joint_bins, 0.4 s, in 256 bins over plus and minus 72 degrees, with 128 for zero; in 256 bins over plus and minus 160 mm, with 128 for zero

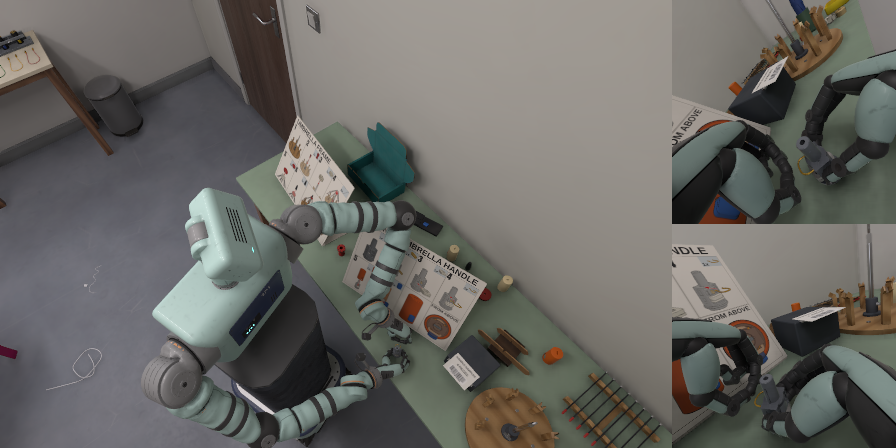R joints 39 5 -67 63 -141 6 -119, 402 198 38, -22 84 -50, 96 29 6, 20, tips 10 22 104, 15 53 105, 3 55 105. L joints 56 60 -101 119 27 -84 154, 393 233 37, 12 -10 -99, -93 -35 -8, 0, tips 14 -33 90, 17 -43 91, 5 -37 57. Torso joints 299. Base. Camera 494 -172 1382, -33 42 -84, 83 55 -5

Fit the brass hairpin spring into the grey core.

129 127 126 124 128 126 128 15 129 128 128 128 128 128 128 127 127 124 127 130 126 125 130 127 1 128 128 128 128 128 128 128 128 128 128 128 128 128
